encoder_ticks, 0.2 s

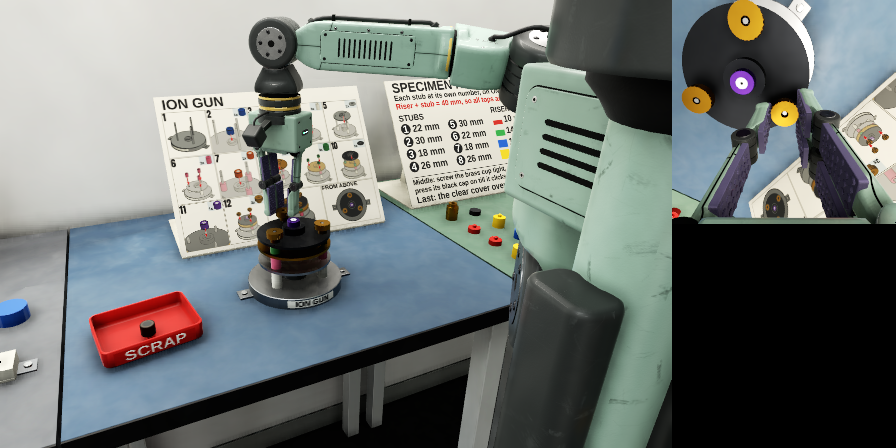R joints 37 111 -84 98 111 -93 108, 711 126 128, 0 0 -100, 71 70 0, 22. Torso joints 597. Base. Camera -15 299 418, 86 -31 -40, -34 -94 1
2473,3305,1089,3163,3313,995,3272,22,597,0,0,2048

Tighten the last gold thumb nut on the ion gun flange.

2473,3311,1086,3163,3318,999,3596,18,596,0,0,2048
